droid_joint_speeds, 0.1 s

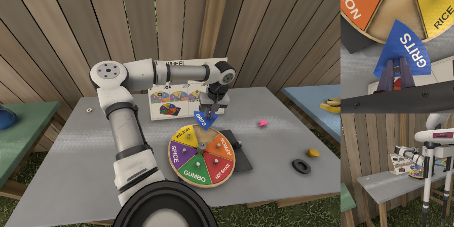R joints -27 108 91 111 73 83 -75, 642 -225 94, 0 1 -100, 12 99 1, 12. Torso joints 577. Base. Camera 250 -7 548, 68 -6 -73, -9 -100 0

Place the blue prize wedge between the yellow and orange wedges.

[-0.05, -0.06, -0.05, 0.08, 0.05, 0.04, 0.56, 1.00, 0.000, 0.000, 0.000, 0.00]
